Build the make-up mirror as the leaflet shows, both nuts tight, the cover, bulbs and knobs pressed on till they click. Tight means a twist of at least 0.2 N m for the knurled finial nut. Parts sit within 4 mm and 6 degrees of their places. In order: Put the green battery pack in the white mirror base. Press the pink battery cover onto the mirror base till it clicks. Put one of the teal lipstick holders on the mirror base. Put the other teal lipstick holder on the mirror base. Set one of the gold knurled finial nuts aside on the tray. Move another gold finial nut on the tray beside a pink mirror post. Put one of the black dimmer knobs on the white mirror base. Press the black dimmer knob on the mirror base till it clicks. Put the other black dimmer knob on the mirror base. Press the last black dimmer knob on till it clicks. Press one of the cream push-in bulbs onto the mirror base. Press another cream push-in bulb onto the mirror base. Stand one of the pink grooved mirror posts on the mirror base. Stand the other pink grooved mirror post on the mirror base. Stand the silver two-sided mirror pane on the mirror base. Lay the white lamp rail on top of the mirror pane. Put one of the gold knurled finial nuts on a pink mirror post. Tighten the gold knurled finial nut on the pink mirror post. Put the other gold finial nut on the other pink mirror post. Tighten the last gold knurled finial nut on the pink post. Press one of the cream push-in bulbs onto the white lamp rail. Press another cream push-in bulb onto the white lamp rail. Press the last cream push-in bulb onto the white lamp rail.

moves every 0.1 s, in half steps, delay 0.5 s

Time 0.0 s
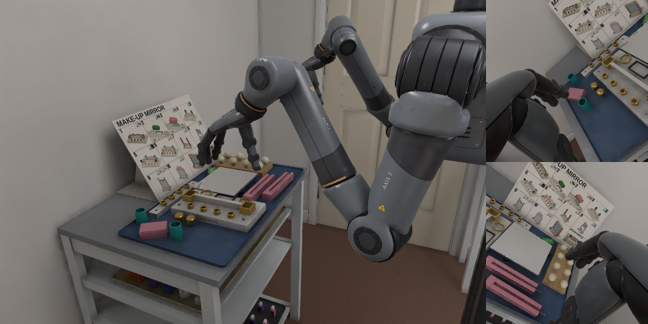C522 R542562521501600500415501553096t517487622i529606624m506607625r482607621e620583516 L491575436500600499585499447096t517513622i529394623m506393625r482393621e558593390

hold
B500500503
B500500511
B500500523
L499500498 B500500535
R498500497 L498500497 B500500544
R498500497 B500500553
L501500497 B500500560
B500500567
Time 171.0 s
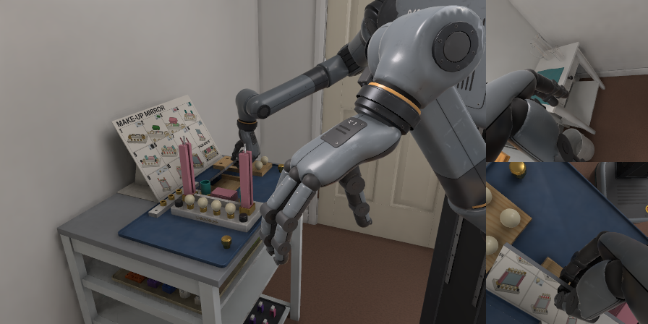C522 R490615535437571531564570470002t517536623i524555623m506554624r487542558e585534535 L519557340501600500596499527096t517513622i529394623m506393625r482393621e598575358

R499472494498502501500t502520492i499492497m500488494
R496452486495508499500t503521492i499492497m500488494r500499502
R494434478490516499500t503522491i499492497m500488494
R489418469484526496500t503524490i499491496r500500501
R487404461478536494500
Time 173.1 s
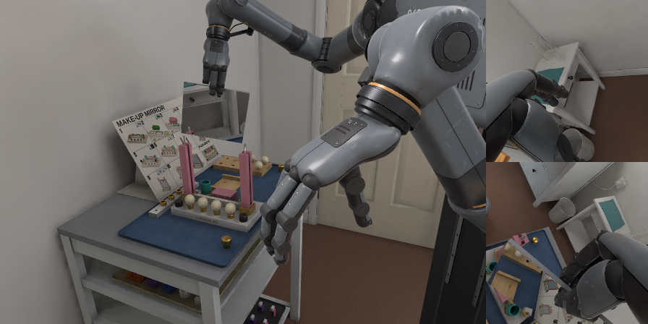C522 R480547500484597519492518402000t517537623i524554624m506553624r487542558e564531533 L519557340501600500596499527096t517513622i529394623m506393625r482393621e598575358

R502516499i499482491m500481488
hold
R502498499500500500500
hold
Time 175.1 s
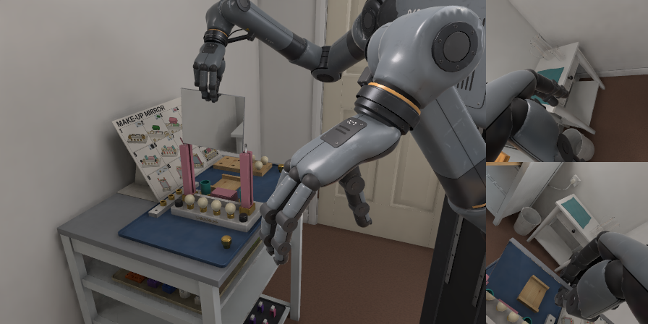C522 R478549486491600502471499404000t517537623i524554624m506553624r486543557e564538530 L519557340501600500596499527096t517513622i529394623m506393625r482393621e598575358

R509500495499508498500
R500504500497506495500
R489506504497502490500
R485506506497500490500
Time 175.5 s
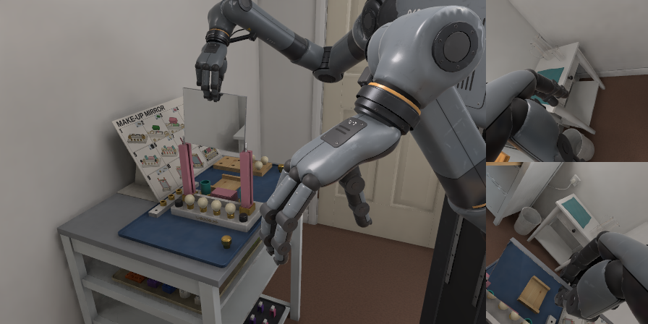C522 R479549488491600502471499404000t517537623i524554624m506553624r486543557e565538530 L519557340501600500596499527096t517513622i529394623m506393625r482393621e598575358

R487506505496500493500
R487502505498500497500
R488498507
R492496507500504500500e496490505
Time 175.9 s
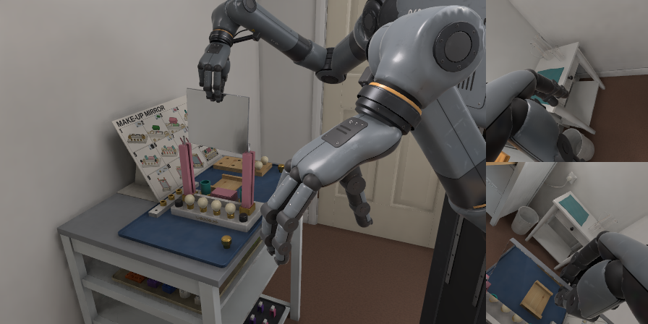C522 R481550487493600501467499406000t517537623i524554624m506553624r486543557e567539530 L519557339501600500596499527096t517513622i529394623m506393625r482393621e598575358

R497498506500506500500
R500498504500506500500
R502498503500504500500
R500500500
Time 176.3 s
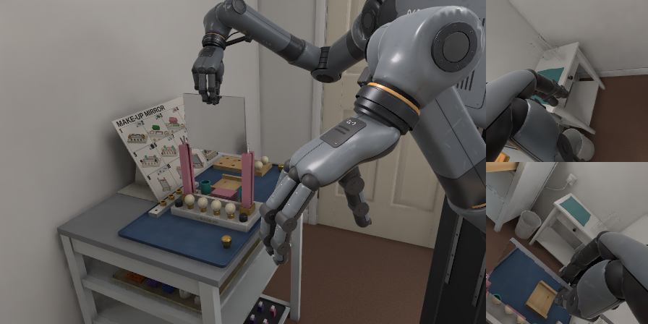C522 R478552488499600498467498406000t517537623i524554624m506553624r486543557e563537530 L519557340501600500596499527096t517513622i529394623m506393625r482393621e598575358

R497502499500498500500
R497500499500496500500
R499498498
hold
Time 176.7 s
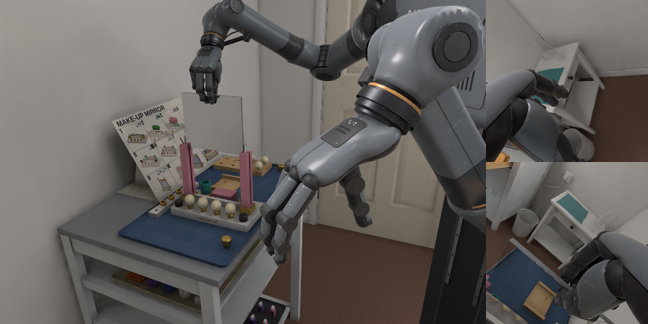C522 R477551489499600498463498407000t517537623i524554624m506553624r486543557e563536531 L519557340501600500596499527096t517513622i529394623m506393625r482393621e598576358

hold
hold
hold
hold
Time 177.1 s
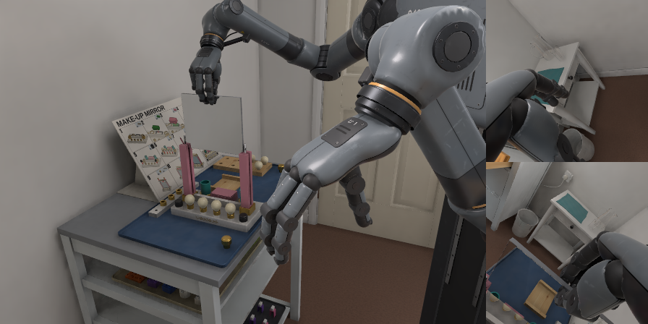C522 R476552490499600498464498407000t517537623i524554624m506553624r486543557e563536531 L519557339501600500596499527096t517513622i529394623m506393625r482393621e598576358

R500510500
R502524499
R502540499
R500552500
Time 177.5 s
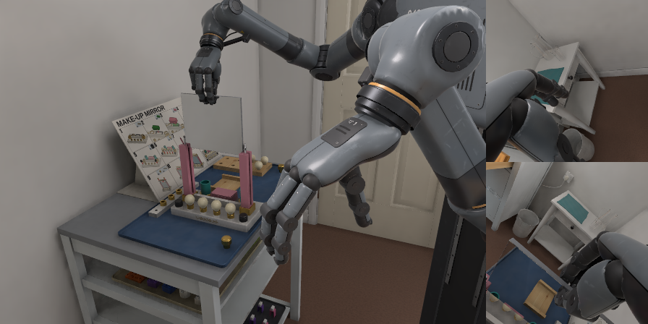C522 R476552489499600498464498407000t517537623i524554624m506553624r486543557e562536531 L519557340501600500596499527096t517513622i529394623m506393625r482393621e598576358

R501562502
R502566499
R502568499498500501500
R500568500
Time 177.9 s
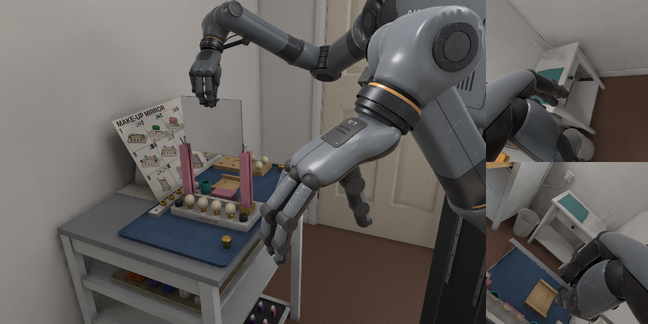C522 R476555489499600498464498407000t517537623i524554624m506553624r486543557e563537530 L519557339501600500596499527096t517513622i529394623m506393625r482393621e598576358

R500566500
R502560499
R502548499
R500534500
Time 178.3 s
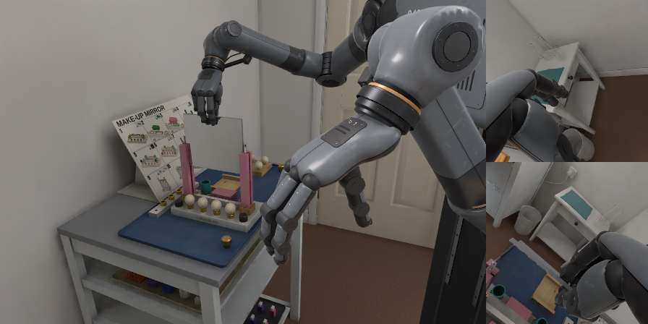C522 R476568489499600498464498407000t517537623i524554624m506553624r486543557e566542529 L519557340501600500596499527096t517513622i529394623m506393625r482393621e598576358

R500526500
R502518499
R502508499
hold
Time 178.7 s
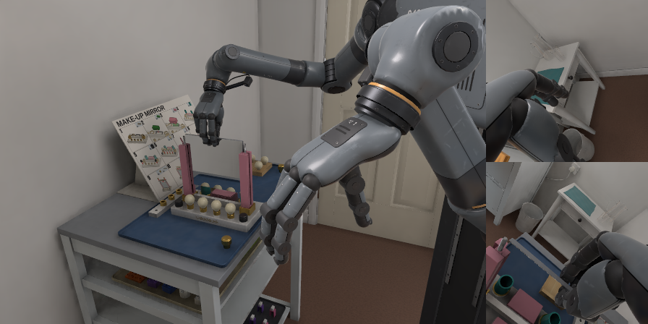C522 R476583489499600497465497407000t517537623i524554624m506553624r486543557e569546526 L519557340501600500596499527096t517513622i529394623m506393625r482393621e598576358

hold
R500500500t502520492i499491496m500489494
R500498500t501500500i500499500m500499500
Rt500499500i500501500m500501500
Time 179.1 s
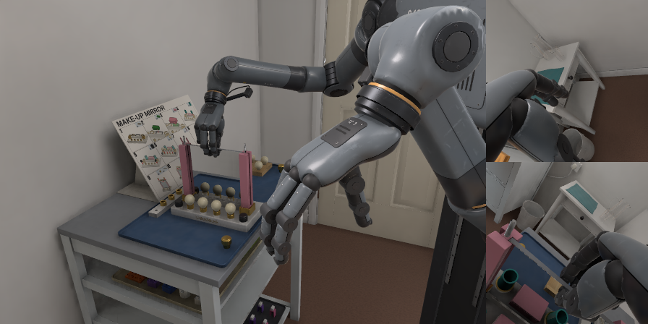C522 R476590489499600497465497407000t517537623i524554624m506553624r486543557e570548525 L519557340501600500596499527096t517513622i529394623m506393625r482393621e598576358

Rt500499500i500502500m500502500
Rt500499499i500502499m500502499
R500496500t500498500i500503500m500502500
R498486501t500497500i500505500m500506500r500499504
R496474505500504500500t500497500i500505501m500506500r500498506
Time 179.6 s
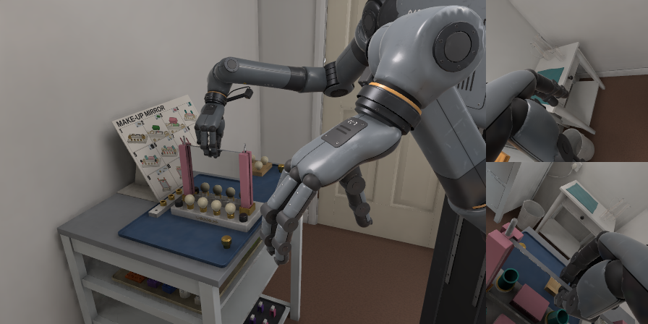C522 R476590489499600497465497407003t517535624i524555624m506553624r486543557e570548525 L519557339501600500596499527096t517513622i529394623m506393625r482393621e598576358

R480466517500512500500t500492500i501510500m500511500r500498506
R461460532500520500500t500491500i501510500m500511500r500499505
R443452545501528497500i501508500r500500504
R433448556501534497500r500500503
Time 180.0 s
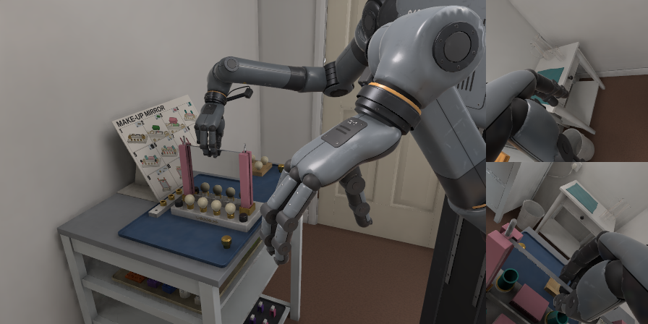C522 R476589489499600497465497407007t517533623i525558624m506556624r486543557e570548525 L519557340501600500596499527096t517513622i529394623m506393625r482393621e598576358

R428448559502538499500
R426452560503538501500
R425468563503540501500
R425494563502540499500
